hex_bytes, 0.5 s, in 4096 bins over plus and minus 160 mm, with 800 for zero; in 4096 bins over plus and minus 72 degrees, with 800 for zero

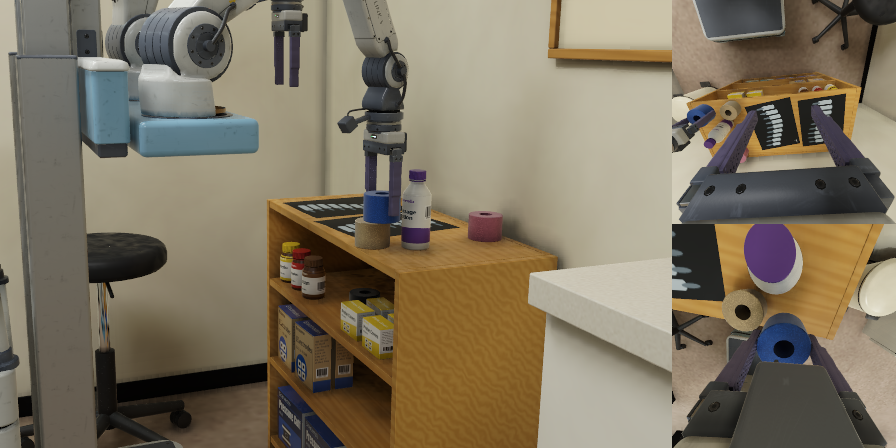R 88 288 1500, 0 100 -1, 49 -1 -87, 67. L -101 73 1745, 0 100 0, -39 0 92, 80. Camera 580, 0 21 98, 100 -1 0

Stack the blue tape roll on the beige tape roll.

92A57082880080D82C4928007FF800800800800000
